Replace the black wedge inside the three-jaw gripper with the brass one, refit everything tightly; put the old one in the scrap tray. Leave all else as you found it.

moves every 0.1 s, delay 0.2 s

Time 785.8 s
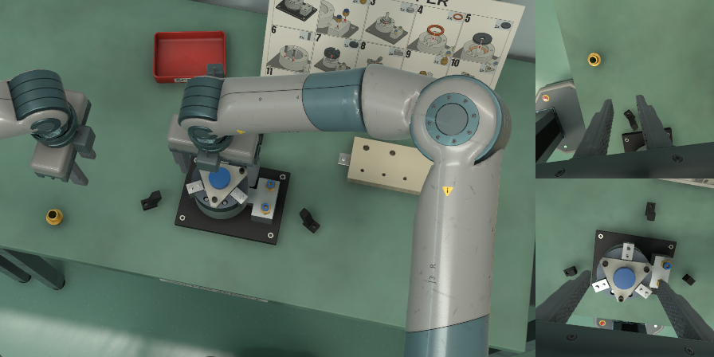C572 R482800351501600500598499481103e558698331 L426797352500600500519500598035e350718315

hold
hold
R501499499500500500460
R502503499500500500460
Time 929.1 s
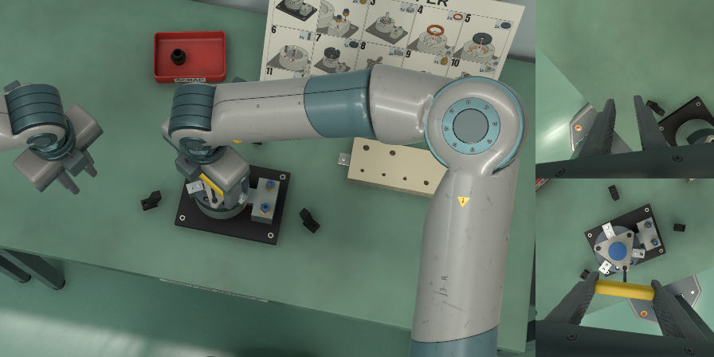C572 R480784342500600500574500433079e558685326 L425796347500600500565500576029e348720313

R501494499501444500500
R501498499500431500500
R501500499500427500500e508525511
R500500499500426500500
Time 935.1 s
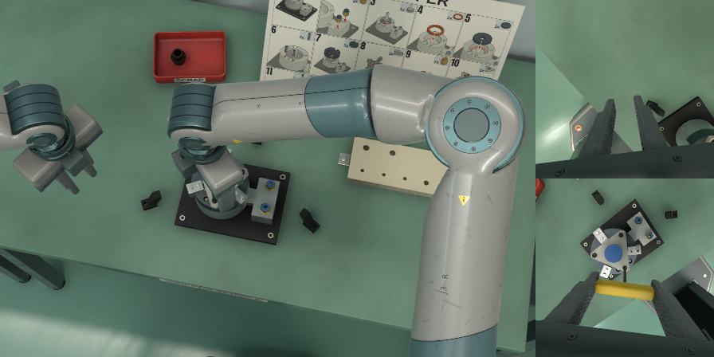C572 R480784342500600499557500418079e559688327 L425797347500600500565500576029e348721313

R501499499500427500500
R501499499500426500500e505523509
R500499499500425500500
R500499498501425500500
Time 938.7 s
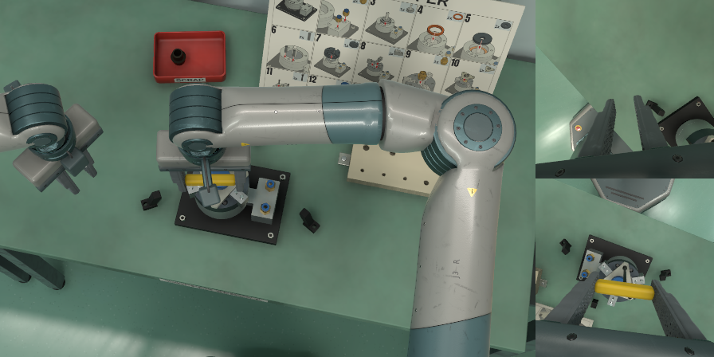C572 R480784342500600500400500509079e565718336 L425797347500600500565500576029e348721313

R501501499501574500500
R501501499500574501500
R501501499501574501500e499486497
R501501499501572500500
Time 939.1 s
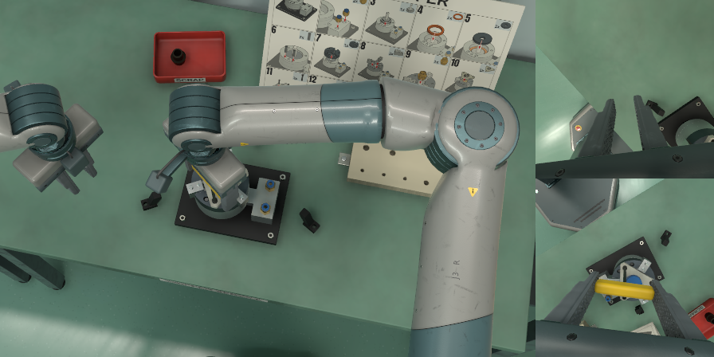C572 R480784342500600500442500581079e564714335 L425796347500600500565500576029e348721313

R501501499501561500500
R501501499500547500500
R501501499500536500500
R501501499500532500500
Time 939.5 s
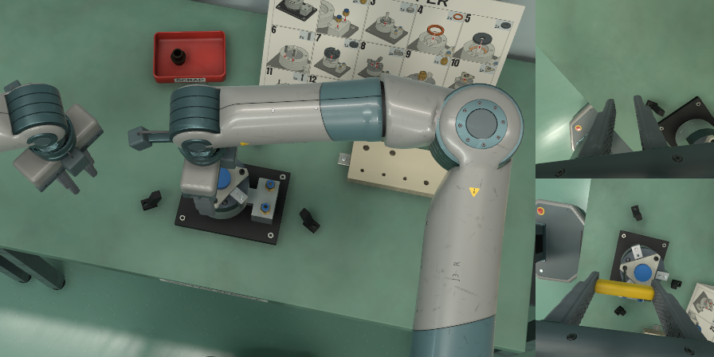C572 R480784342500600500519500598079e564709334 L425796347500600500565500576029e348721313

R501501499501531500500
R501501499501531500500
R501501499501531500500
R501501499500531500500
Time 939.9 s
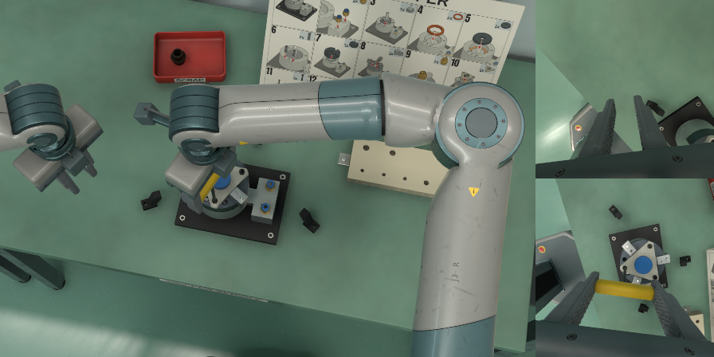C572 R480784342500600500556500583079e564707333 L425796347500600500565500576029e348721313

R501501500500531500500
R501501499500531500500
R501501499500530500500e498492498
R501501499501530500500
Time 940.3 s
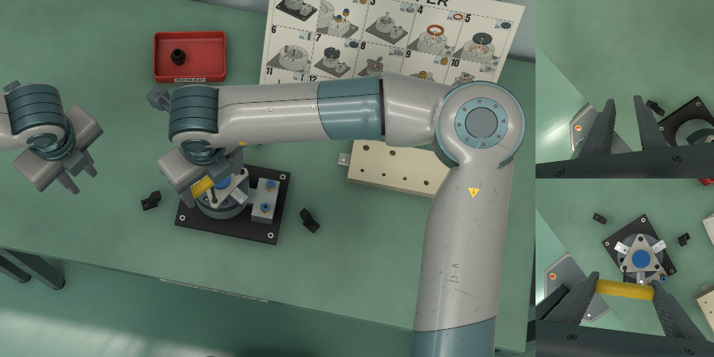C572 R480784342500600500581500559079e564705333 L425796347500600500565500576029e348721313

R501501499501531500500
R501501499501531500500
R501501499500531500500
R501501499500531500500
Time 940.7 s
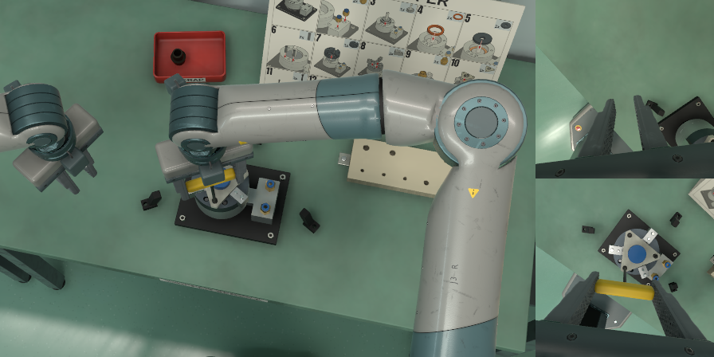C572 R480784342500600500596500528079e563702332 L425796347500600500565500576029e348721313

R501501499500532500500
R501501499501531500500
R501501499501525500500
R501501499501519500500
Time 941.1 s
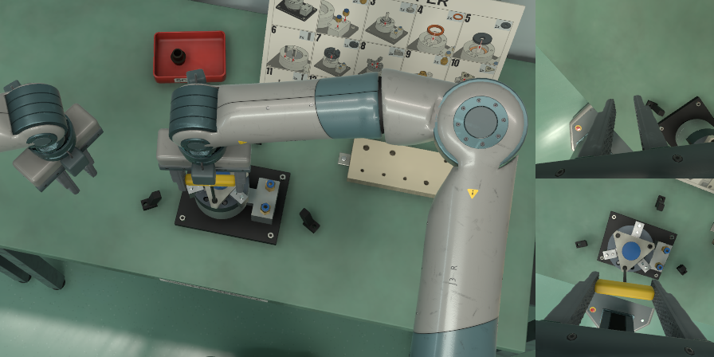C572 R480784342500600500600500494079e563700331 L425796347500600500565500576029e348721313

R501501499500515500500
R501499499500496500500
hold
hold
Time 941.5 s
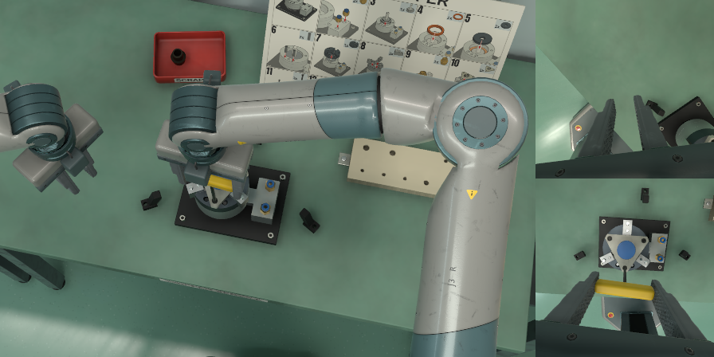C572 R480784342500600500596500471079e562698331 L425796347500600500565500576029e348721313

hold
hold
R501499499501496500500 L501499499500500500507
R501497499500493500500 L502499499
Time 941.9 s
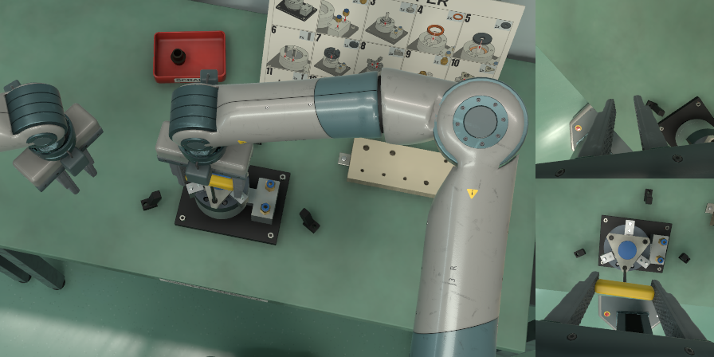C572 R480784342500600500598500478079e563699331 L425797347500600500565500576029e348721313

R501490499500493500500 L509499498
R503483499 L520499497
R513478502 L537499495
R526477505 L552499494
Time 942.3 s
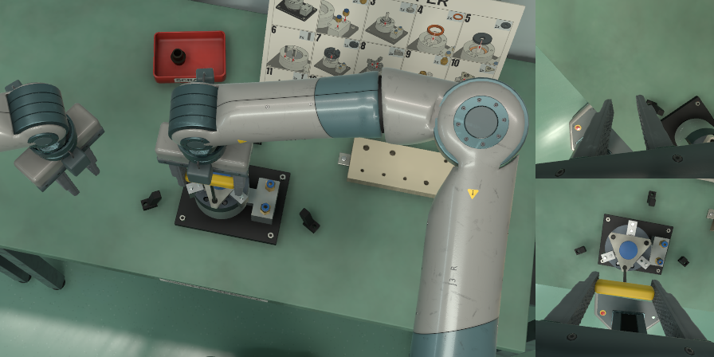C572 R480783342500600500599500484079e563699331 L426796347500600500565500576036e348720313

R543482510 L564499493e550491544
R556489512 L570500492e559491546
R564495514500501500500 L572500492e564491544
R566497515 L572499491e565493540
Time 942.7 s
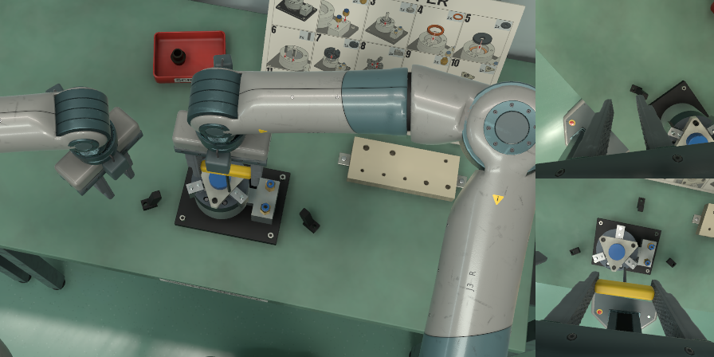C572 R489776344500600500599500485079e570696329 L443797345499600500565500576036e360719324

R566499515 L572499492e567494536
R566499515 L572499492
R566499515500501499500 L572500492
R567499516 L572500492
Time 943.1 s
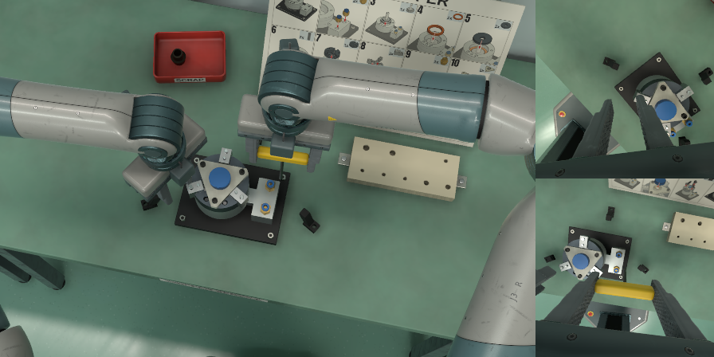C572 R511776350499600500599501484079e589697323 L467797343499600500565501576036e381715338

R567499516e544509475 L572499492e573500520
R566499516e542509474 L572499492e573499515
R565499515501501500500e538509474 L572500492e573501511
R565499516e535511475 L570505492e570505507
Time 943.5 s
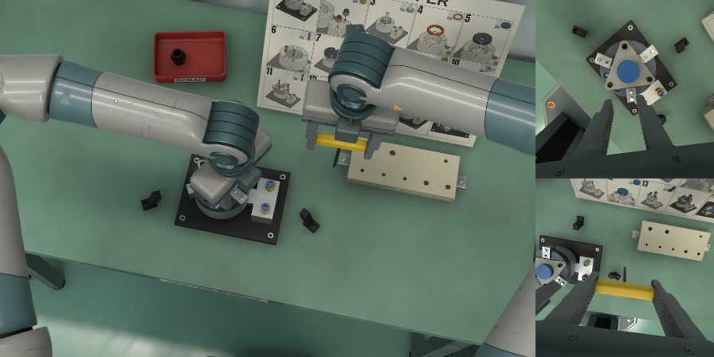C572 R534776356500600500599500483079e606701315 L492797341499600500565501576036e406714347

R566499516e532511476 L562517493
R566499516500501499500 L553532494
R565499516 L537547496
R563501515 L523555497
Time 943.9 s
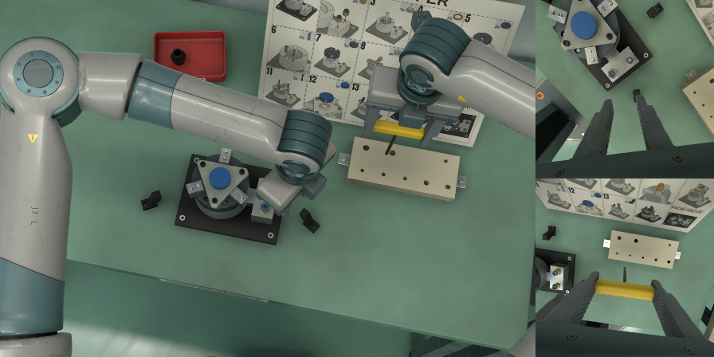C572 R556776361499600500598501483079e619704306 L515800339499600500565501576036e430715350

R557509514501501499500 L510550499
R549520512 L503538499
R537537509 L499521499
R526550506e507526500 L499510499
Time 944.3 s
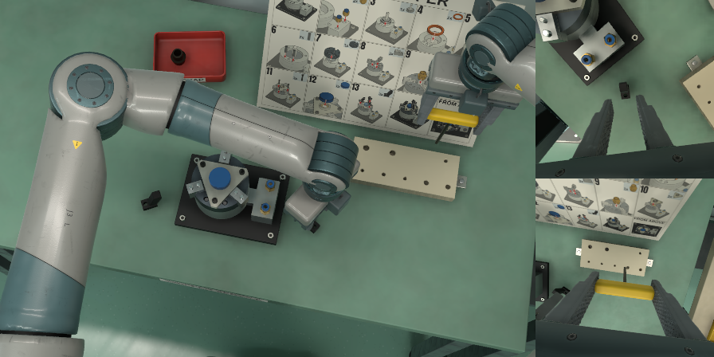C572 R575777366499600500598501482079e627708299 L523815338499600500565501576036e442727351

R514556503e504526503
R507554502e501524505
R502544500
R500531499
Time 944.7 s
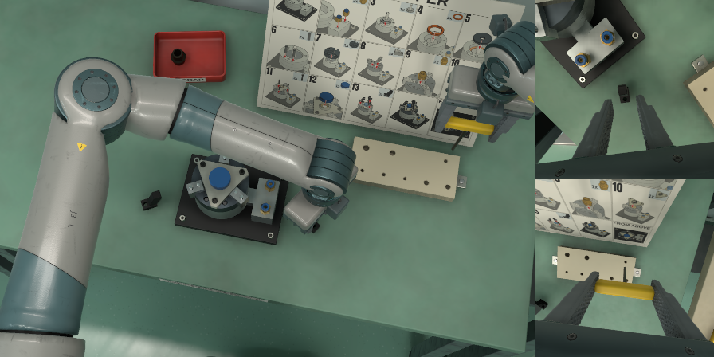C572 R586794369500600500598500481079e631716297 L523821338499600500565500576036e443731351

R499516499
R499507499
hold
R499499499
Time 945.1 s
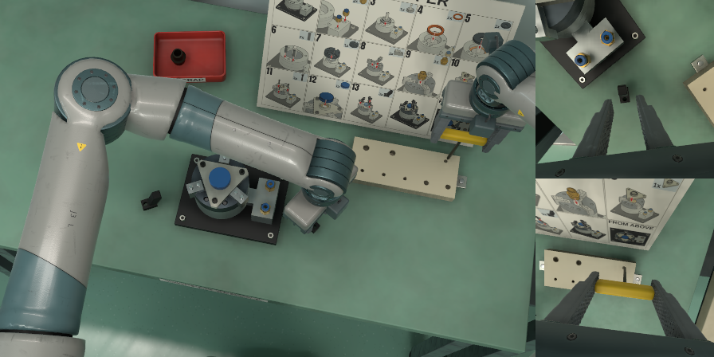C572 R587805369500600500598500481079e632721298 L523821338500600500565500576036e442731351

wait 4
R497497499 L497499499
hold
hold
hold
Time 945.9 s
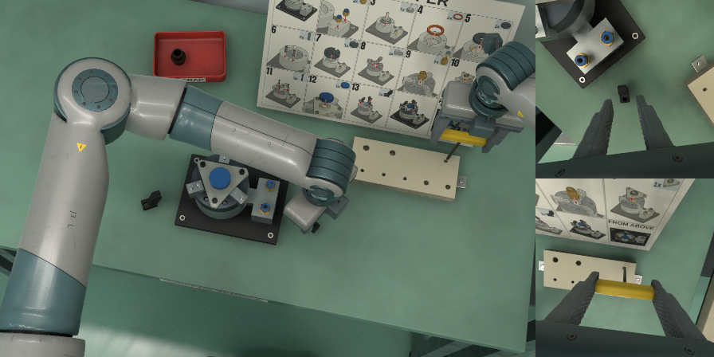C572 R586805369500600501598500481079e632722298 L523821338500600500565500576036e442731351

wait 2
R498500499
R498503499
R498505498
R499506498
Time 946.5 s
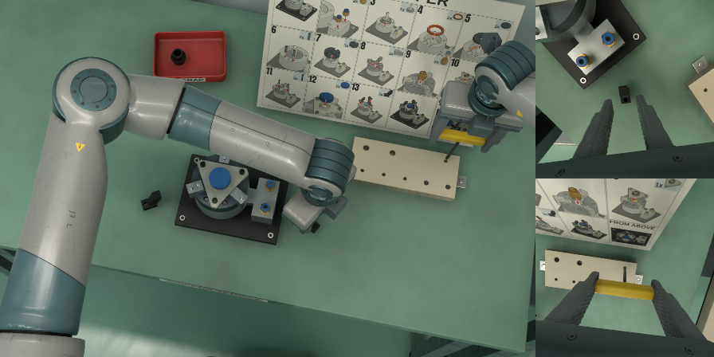C572 R586805369500600501598500481079e631722298 L523821338500600500565500576036e442731351

R499505498
R499505499
R499505499
R499505500
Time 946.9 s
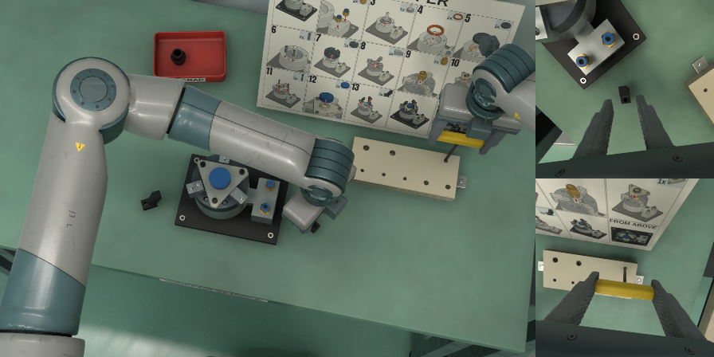C572 R586807369500600500598500481079e631723298 L523821338500600500565500576036e442731351

R499505500
R499504500
R499504499
R499503499
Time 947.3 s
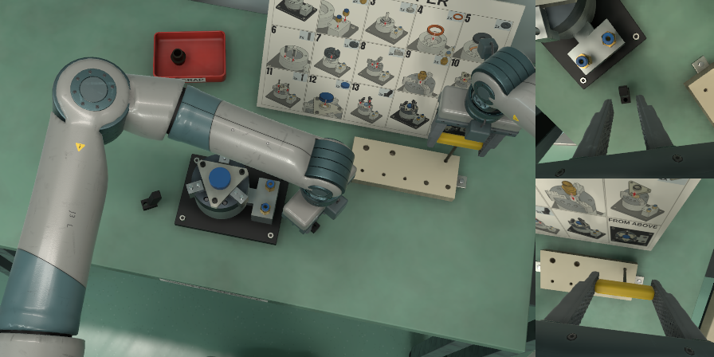C572 R586809369500600500598500481079e631724299 L523821338500600500565500576036e442731351

hold
hold
hold
hold
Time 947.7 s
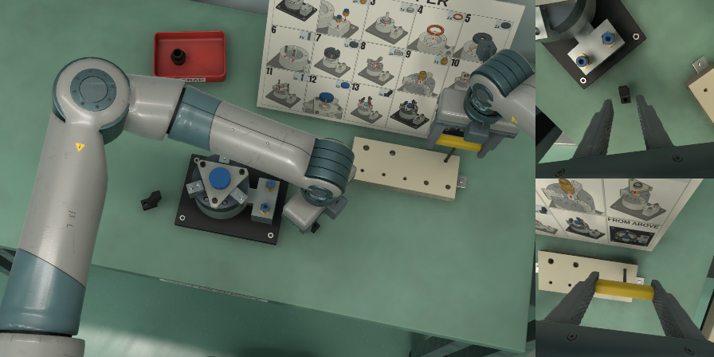C572 R586811369500600500598500481079e631724299 L523821338500600500565500576036e442731351

R499499499500500500526
hold
hold
hold
hold
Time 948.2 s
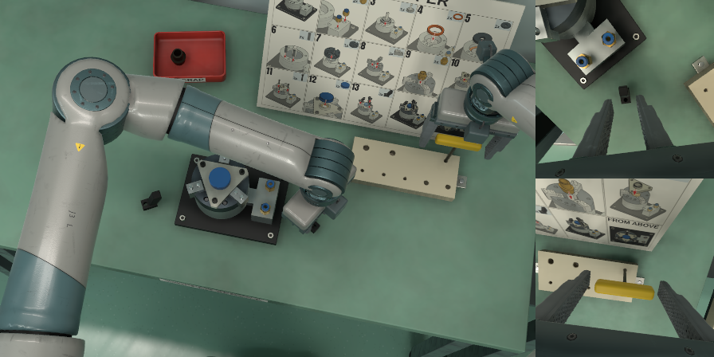C572 R586811369500600500598500481105e631725299 L523821338500600500565500576036e442731351

R499493499 L499503499
R499486499 L499509500e502506500
R499471500 L499518500e502510500
R498457499 L499525500
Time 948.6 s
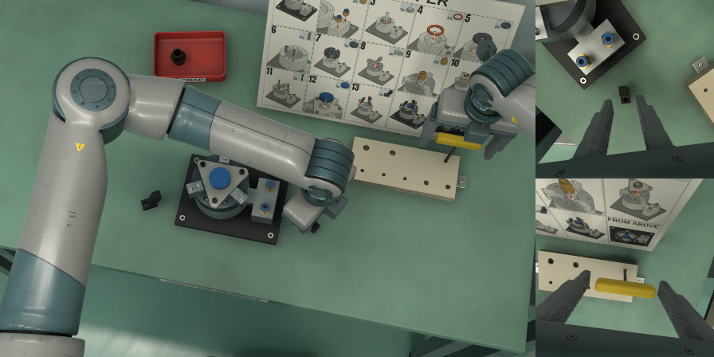C572 R586811369500600500598500481105e631724299 L523821338500600500565500576036e442731351

R498447499 L499527499
R499442499e497474497 L499524498
R499449499 L499516499
R499459499
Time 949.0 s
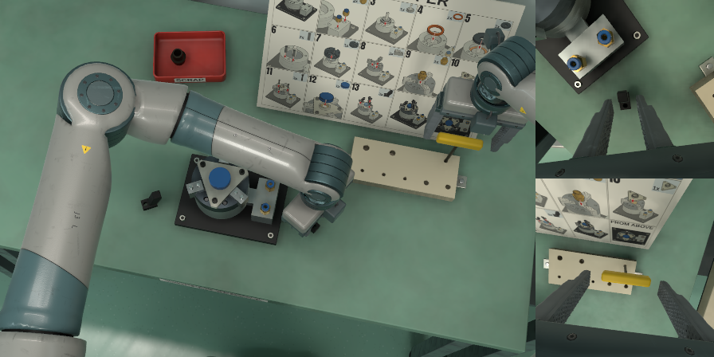C572 R586799369500600501598500481105e632719297 L523829339499600500565500576036e443735351

R499475498 L499503499
R499487499
hold
hold
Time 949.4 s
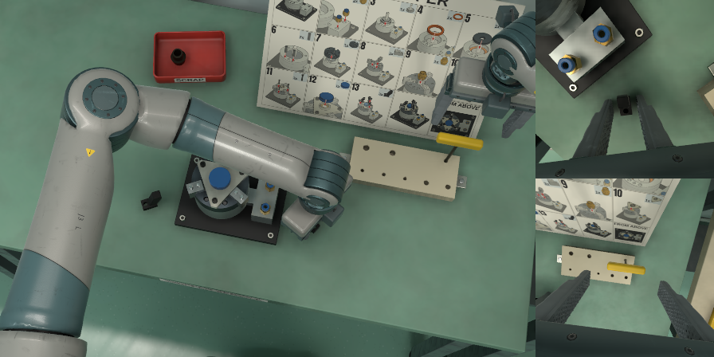C572 R586784369500600501598500481105e631712296 L523833339499600500565500576036e443738351

L499499499500501500464
hold
hold
hold
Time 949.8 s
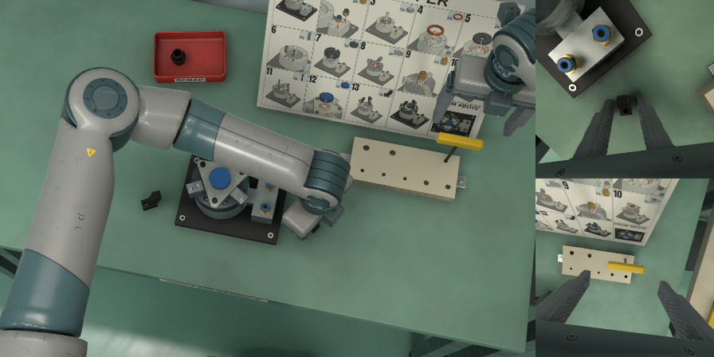C572 R586783369500600500598500481105e631712296 L523833339500600500565500576036e443738351

hold
L499493499
L499485499
L499469500
L498454500
